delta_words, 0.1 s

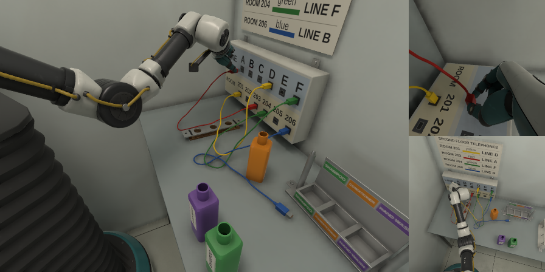R 97 248 741, 65 70 29, -38 -4 92, 2, tips 15 35 124, 16 59 125, 7 45 63, -10 42 56, -22 42 51. Base. Camera 442, -1 60 80, 100 2 0

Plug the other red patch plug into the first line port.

R right 1 away 1 tipaway 0 close 2t504531485i506469483m500499500r500500500l500500500 B500500500
